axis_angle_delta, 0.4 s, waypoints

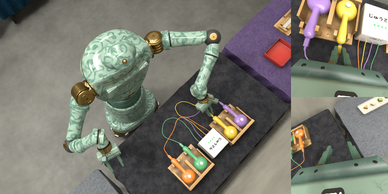R 496 -328 194, 68 -11 -72, -17 -99 -1, 50. L 575 288 52, 60 6 -80, 10 -99 0, 12. Base. Camera 731 -228 1518, -31 18 -93, 62 78 -6

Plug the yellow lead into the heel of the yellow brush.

right position: 0.1 0.1 -0.1
left position: 1.4 0.2 0.0; rotation: -0.01 -0.99 -0.14 0.2; gripper: 0.0
base: 0.0 0.0 0.0
